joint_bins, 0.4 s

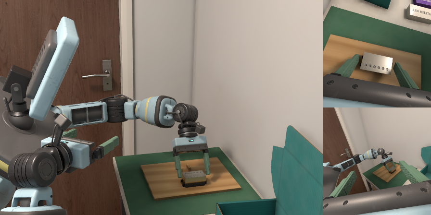R joints 88 42 1 140 -83 68 14, 386 -140 1132, 38 92 -7, 93 -38 3, 110. L joints 118 45 -74 81 -74 72 -41, 643 209 851, 16 -55 -82, -96 -29 1, 88. Torso joints 265. Camera 599 -1050 1552, -5 94 -35, 100 6 1

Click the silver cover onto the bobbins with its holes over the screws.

128 128 128 128 128 128 128 255 141 143 135 156 133 140 150 204 128
